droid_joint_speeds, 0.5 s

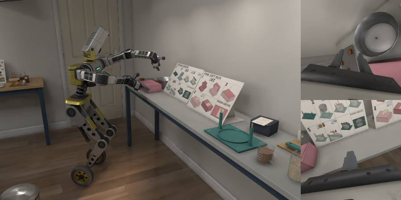R joints 92 41 -104 115 18 -52 86, 559 -73 108, 85 32 -42, 35 -93 0, 0. L joints 109 30 -109 65 60 -103 18, 598 376 209, 19 75 -64, -6 -64 -76, 44. Torso joints 324. Base. Camera 856 -1977 632, -14 94 -31, 99 14 -1

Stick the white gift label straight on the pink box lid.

[0.00, 0.00, 0.00, 0.00, 0.00, -0.02, 0.01, 1.00, 0.00, 0.00, 0.00, 0.00, 0.00, 0.00, 0.00, 0.60, 0.000, 0.000, 0.000, -0.612]
